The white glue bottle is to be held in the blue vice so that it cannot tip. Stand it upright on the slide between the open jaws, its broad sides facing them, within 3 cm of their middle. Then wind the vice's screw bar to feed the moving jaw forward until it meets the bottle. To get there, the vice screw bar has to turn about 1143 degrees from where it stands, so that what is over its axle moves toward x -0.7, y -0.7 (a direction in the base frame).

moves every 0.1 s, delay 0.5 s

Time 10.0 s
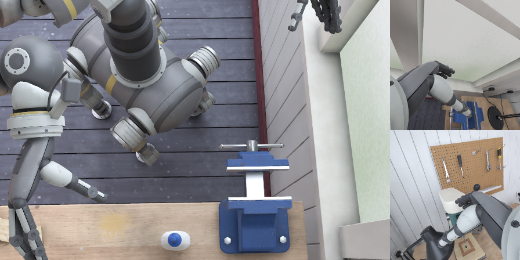C574 R465635257558549435437475426081t513490603i518589604m503590605r489590602l476588586e378639310 L557669345498548412410461481081t513510603i518411604m503411605r489410602l476412586e581665437

hold
R500502502503501498500
R501504505506503495500
R502507506511505493500
R503511507515507490500
R503514507519509488500
R503517507522509486500
R503518507525510484500
R503519507528511483500
R503521507530512482500
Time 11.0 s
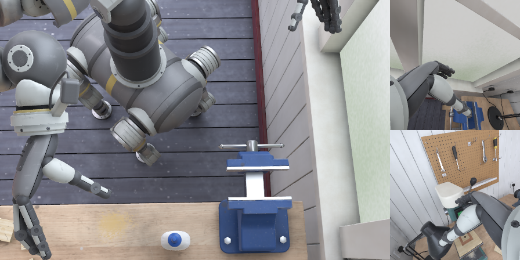C574 R466638259559553438430494428081t513490603i518589604m503590605r489590602l476588586e380635310 L557669345498548412410461481081t513510603i518411604m503411605r489410602l476412586e581665437

R503522507532513481500
R503524507534514480500
R503525508535515480500e499520490
R503526508536515480500
R503526507538515479500
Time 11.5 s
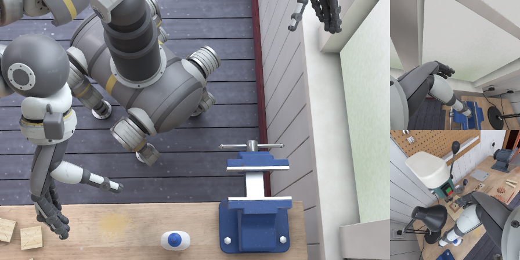C574 R468649264565560454424547454081t513490603i518589604m503590605r489590602l476588586e384633309 L557669345498548412410461481081t513510603i518411604m503411605r489410602l476412586e581665437

R502527507539515479500
R501527507540516479500
R501528507541516479500
R502528507542516480500
R502528506543517481500
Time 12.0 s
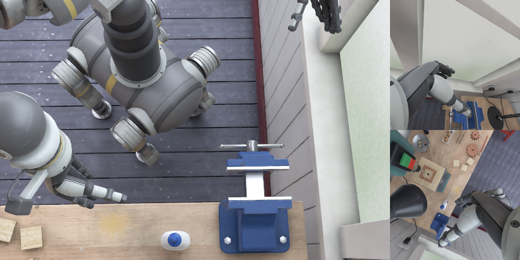C574 R470662269578556474447583520081t513490603i518589604m503590605r489590602l476588586e382644305 L557669345498548412410461481081t513510603i518411604m503411605r489410602l476412586e581665437

R501529505543518481500
R500528504544518482500e490559516
R500528503545517483500e492555521
R500528501545518485500
R500527501545518486500
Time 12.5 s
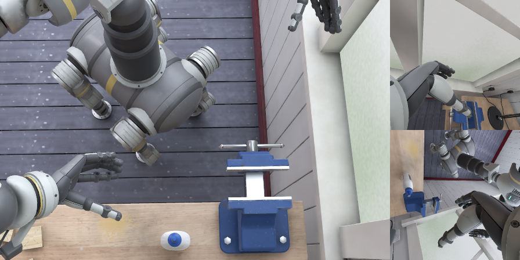C574 R472677273591539485494549587081t513490603i518589604m503590605r489590602l476588586e376670304 L557669345498548412410461481081t513510603i518411604m503411605r489410602l476412586e581665437

R499527500545517487500
R499526499545517489500
R499525498546517490500
R499525498546517491500
R498525497545516493500
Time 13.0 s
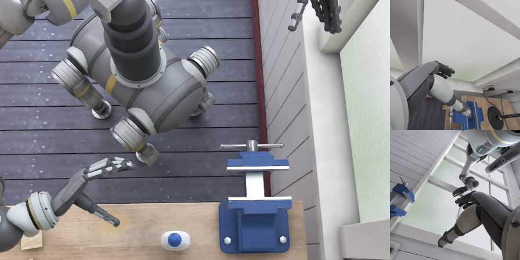C574 R472692274594525478530464588081t513490603i518589604m503590605r489590602l476588586e372701316 L557669345498548412410461481081t513510603i518411604m503411605r489410602l476412586e581664437

R498524496544516494500
R498523495543516494500
R498523495542515495500
R498523494541514496500
R498522494539513497500
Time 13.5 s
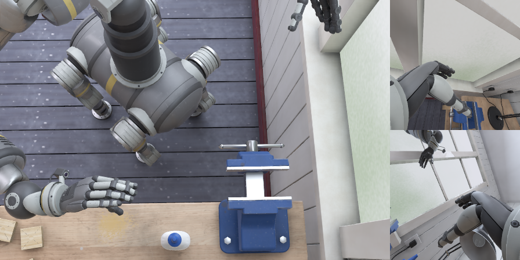C574 R471706272591530472536408516081t513490603i518589604m503590605r489590602l476588586e370717335 L557669345498548412410461481081t513510603i518411604m503411605r489410602l476412586e581664437

R499521494538512498500
R499520494536511499500
R500518493533510500500
R501517493531509501500
R502515493528508502500
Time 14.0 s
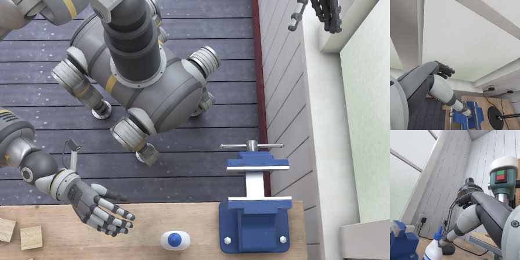C574 R469719269587543477521425437081t513490603i518589604m503590605r489590602l476588586e367719344 L557669345498548412410461481081t513510603i518411604m503411605r489410602l476412586e581664437

R503514493524506502500
R504511493519504503500
R505508492514502503500
R503505494509501502500
R501502497
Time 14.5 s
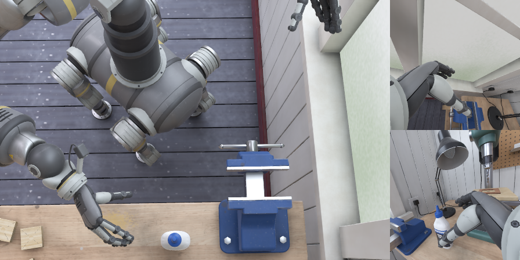C574 R470729267584553492505477403081t513490603i518589604m503590605r489590602l476588586e366714337 L557669345498548412410461481081t513510603i518411604m503411605r489410602l476412586e581664437

Re500496496
R500500500
hold
hold
R507504496t500503501i500497501m500496500r500496500l500497501
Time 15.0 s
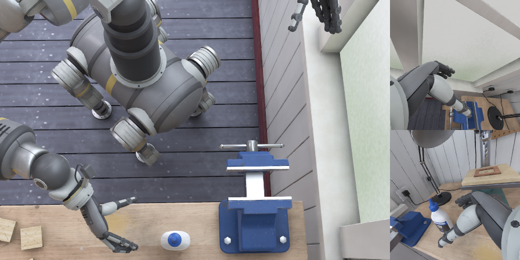C574 R471733264582557502502500400081t513490603i518589604m503590605r489590602l476588586e367708328 L557669345498548412410461481081t513510603i518411604m503411605r489410602l476412586e581664438

R518511488t500505501i500495501m500495500r500495500l500497502
R527516483500500501500m500495500r500495500
R531520483t500505500i500495500m500495500r500495500
R529519488t500505500i500495500m500495500r500495500l500498501
R525517494t500505500i500495500m500495500r500495500l500496502
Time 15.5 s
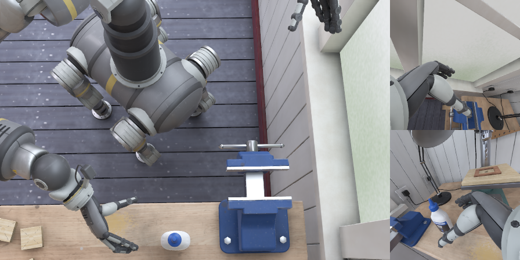C574 R472734263582557501502500400081t513490603i518588604m503589605r489589602l476587586e368708326 L557669345498548412410461481081t513510603i518411604m503411605r489410602l476412586e581665437

R521515498t500506500i500495500m500495500r500495500
R518513499t500505500i500495500m500495500r500495500
R512508499t500505500i500495500m500495500r500495500l501497501
R505503500t500506500i500495500m500495500r500495500l501497501
Rt500505500i500495500m500495500r500495500
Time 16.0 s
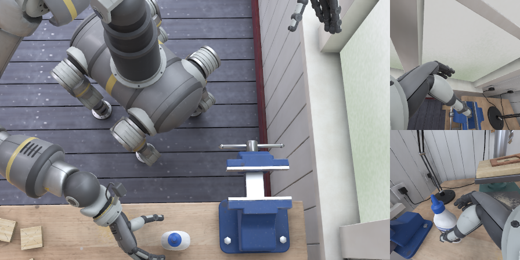C574 R487744256582558502502500400068t513499604i518579605m503580605r490580602l476583588e383718319 L557669345498548412410461481081t513510603i518411604m503411605r489410602l476412586e581665437

Rt500505500i500495500m500495500r500495500l500496502
Rt500505500i500495500m500495500r500495500l500493502
Rt500504500i500495500m500495500r500495500l500492501
Rt500504500i500495500m500495500r500495500
Rt500504500i501500500m500495500r500495500l500497500
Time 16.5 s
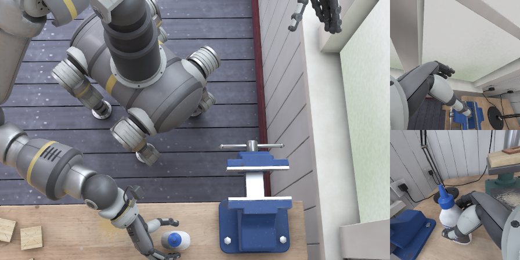C574 R493748256582558501502500400052t513507604i518571605m503572605r490572602l477579590e389723319 L557669345498548412410461481081t513510603i518411604m503411605r489410602l476412586e581665437

Rt500504500i500501500m500495500r500495500l500496500
Rt500501500i500499500m500499500r500495500l500494500
Rt500509499i499493499m500498499r500499500l500493500
Rt501517497i500489499m500496499r500498499
R501495501t501522495i500489498m500495498r500497499
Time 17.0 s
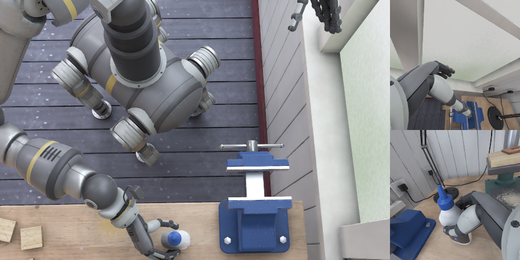C574 R493748256582558501502500400040t513513604i518565605m504565605r490564602l477569592e389723319 L557669345498548412410461481081t513510603i518411604m503411605r489410602l476412586e581665437

R503482502t501520495i500490498
R506467503t501521495i499488498m500493499l500497500e499488489
R511457507
R516455510
R521456513500499499500
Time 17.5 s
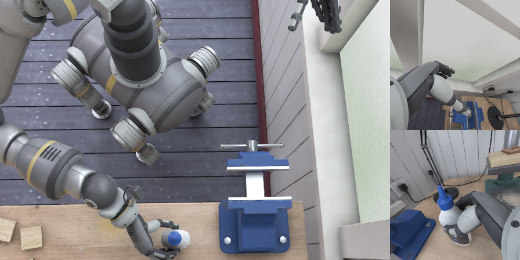C574 R493747256582558502502500400036t513515604i518563605m503564605r489563602l477561592e388723319 L557669345498548412410461481081t513510603i518411604m503411605r489410602l476412586e581665437

R524459516
R528463518e527500485
R531468520
R535476523
R539485525500499500500
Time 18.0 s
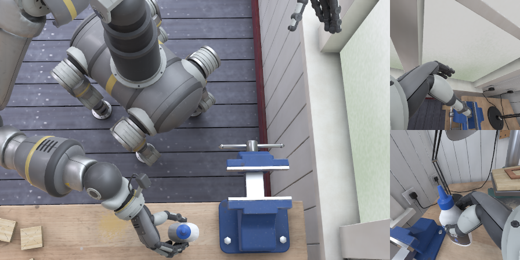C574 R500726260582557502502500400036t512515604i517563606m503563606r489563602l477559592e392719313 L557669345498548412410461481081t513510603i518411604m503411605r489410602l476412586e581665437

R541493525
R539499525e543512501
R535502523e537510503
R530503519e532508505
R526503517501499500500e528506506
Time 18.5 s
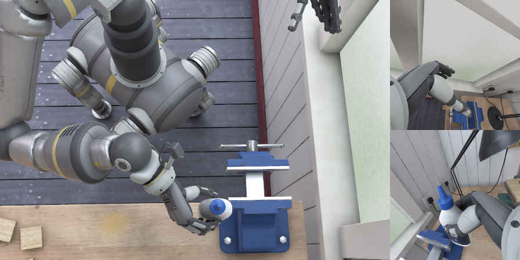C574 R518711272582557503503500400036t512515604i517563606m503563606r489563602l477559592e412723307 L557670345498548412410461481081t513510603i518411604m503411605r489410602l476412586e581664437

R521502514e522505506
R512501508e512502503
hold
hold
hold
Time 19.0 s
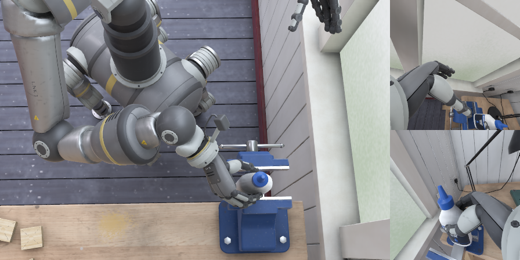C574 R537712284582558504504501400035t512515604i517563606m503563606r489563602l477559592e431728309 L557669345498548412410461481081t513510603i518411604m503411605r489410602l476412586e581665437

hold
R499512501499500499500
R499526501498500499500
R499532501
R500530501
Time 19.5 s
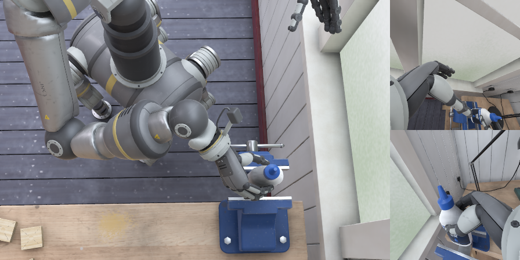C574 R540713286582557504504501400035t512515604i517563606m503563606r489563602l477559592e435729310 L557669345498548412410461481081t513510603i518411604m503411605r489410602l476412586e581665437

R500526500e492506507
R500519500e494503504
R499513500
R500509501
R500505500
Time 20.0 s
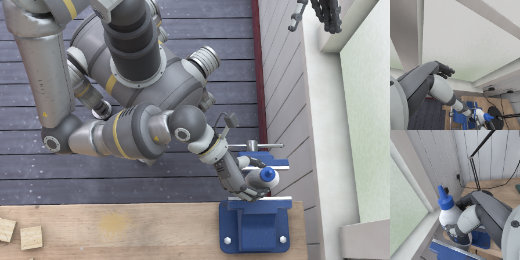C574 R540725286582557503504499400035t512515604i517563606m503563606r489563602l477559592e430734315 L557669345498548412410461481081t513510603i518411604m503411605r489410602l476412586e581665437

hold
hold
hold
Rt500511498i500494499m500496499r500499500
Rt499500500i500499500m499500500r500501500
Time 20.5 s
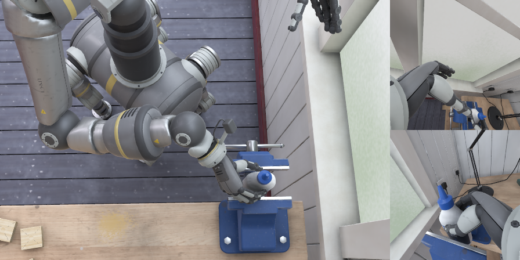C574 R540732286582557503504499400036t513515604i517563606m503563606r489563602l477559592e428735317 L557669345498548412410461481081t513510603i518411604m503411605r489410602l476412586e581664437

Ri500501500m500501500l500501500
Rt499500500r500501500
Ri500501500m500501500r500501500l500502500
Rt500500499i500501500m500502500r500502500l500502500
Rt500496500i500505500m500505500r500505500l500506500
Rt500492500i500508500m500507500r500508500l500512500
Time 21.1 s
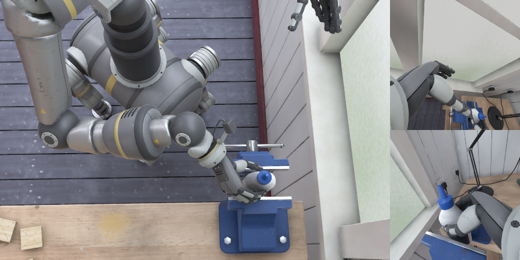C574 R540732286582557503504499400038t513513605i517563606m503564606r489563602l477559592e428735317 L557669345498548412410461481081t513510603i518411604m503411605r489410602l476412586e581665437

Rt500490500i500510500m500509500r500510500l500515499
Rt500490500i500510500m500510500r500511500l500514497
Rt500490500i500510500m501511500r500511500l500511496
Rt500490500i500510500m501511500r500511500l500509496
Rt500492499i500508499m500509499r500508500
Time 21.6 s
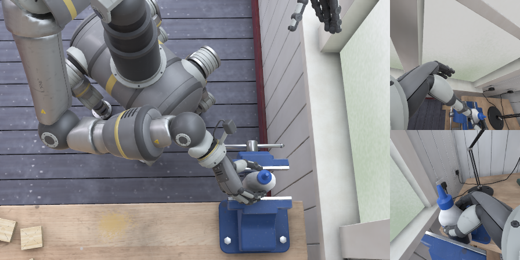C574 R540732286582557503504499400045t513510604i517568606m503568606r489567602l477564592e428735317 L557669345498548412410461481081t513510603i518411604m503411605r489410602l476412586e581665437

Rr500505500l500504498
hold
hold
hold
hold
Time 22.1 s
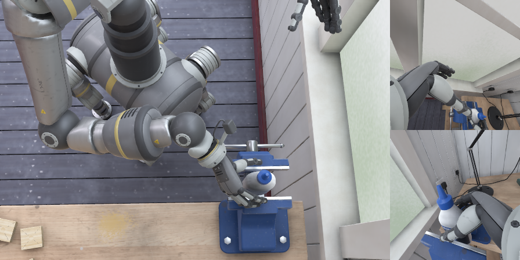C574 R540732286582557503504499400078t513494604i517585605m504584606r489584602l477584588e428735317 L557669345498548412410461481081t513510603i518411604m503411605r489410602l476412586e581665437

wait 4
R494496500
R484489500
R473481499
R464475499
R465478509500501501500e472490494
R476488527500504501500e485501504
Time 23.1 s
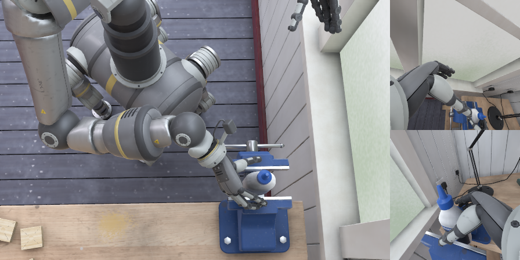C574 R539732286582557503504499400081t513491603i517587605m503588605r489588602l476587586e427735317 L557669345498548412410461481081t513510603i518411604m503411605r489410602l476412586e581665437

R491500540500506501500
R503510547501508501500
R512516548501508501500
R517520547501507501500e530523532
R521523544500506501500e528519531
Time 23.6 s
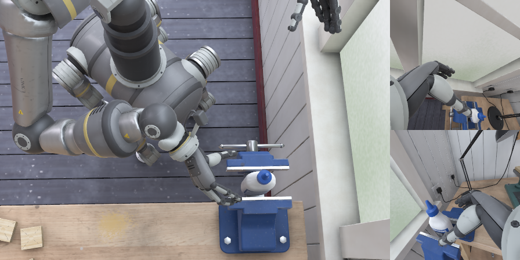C574 R523722291582557501501499400081t513491603i517587605m503588605r489588602l476587586e415732315 L557669345498548412410461481081t513510603i518411604m503411605r489410602l476412586e581665438

R523525541500505501500e527516533
R525527540500504501500e525513533
R526527538500503501500e524510531
R525526536500503500500e522508529
R524525532500503500500e521506526
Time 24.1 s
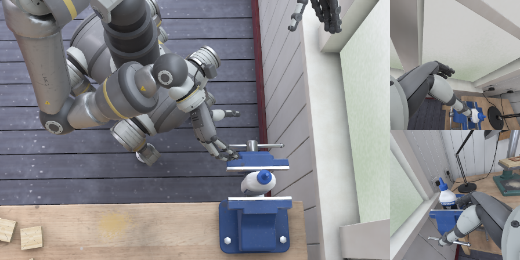C574 R529730316580559490488500401081t513491603i517587605m503588605r489588602l476587586e429744331 L557669345498548412410461481081t513510603i518411604m503411605r489410602l476412586e581665437

R522523528500502501500e519503523
R519520525500502501500e517501520
R513514518
R506506508
hold
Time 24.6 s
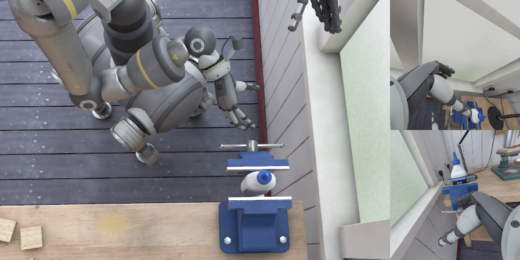C574 R543745336579560485481500402081t513491603i517587605m503588605r489588602l476587586e442749348 L557670345498548412410461481081t513510603i518411604m503411605r489410602l476412586e581665437

hold
hold
Ri501504499m500491501r500493501l499494503
Ri502504499r499491502l498492504
Rm499493501r497491501l498492504
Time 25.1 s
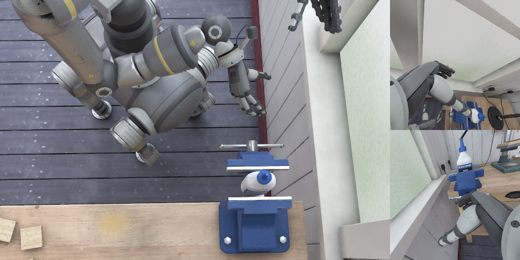C574 R548751343578560483479499402081t513491603i517587605m503588605r489588602l476587586e447750354 L557669345498548412410461481081t513510603i518411604m503411605r489410602l476412586e581664437

Ri501504499m499491500r497491501l498492503
Ri501504498m500491499r498491500l498492503
Ri501504498m501491499r500491500l499492502
Rm501491498r501491500l499492502
Rm501491498r501491499l499491502
Rm501492498r501491499l500492501
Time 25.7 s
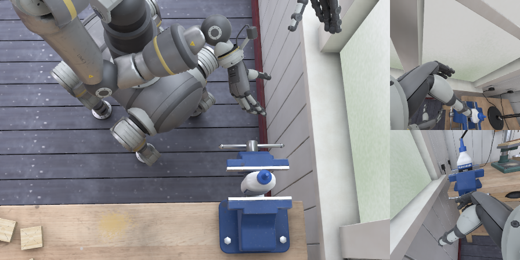C574 R548751343578560483479499402081t513491604i519592603m502577606r487577604l474577591e447750354 L557669345498548412410461481081t513510603i518411604m503411605r489410602l476412586e581664437

Ri500504498m500492497r501491498l501492501
Rm500492497r501492498l502492500
Rm500492497r501492498l503493500
R499500498i500504498m500492496r501492497l503493500
R495500488501501500500m500493496r501492497l503493499
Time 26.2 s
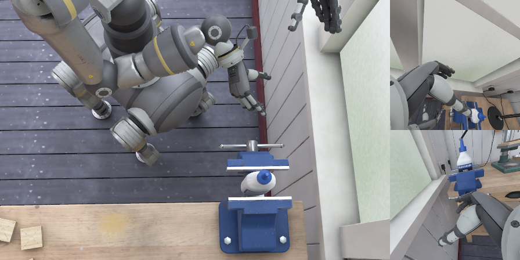C574 R548751343578560483479499402074t513491603i520593603m504562603r487562603l472564594e447750354 L557669345498548412410461481081t513510603i518411604m503411605r489410602l476412586e581664438

R491500478m500493496r501492497l503493499
R487501473i501504498m500493495r501493496l503493499
R483503473m500493495r501493496l503493498e479499481
R479507479i500504498m501494495r501493496l503493498e475499483
R477513486i500504498m501494495r501493495l503493498
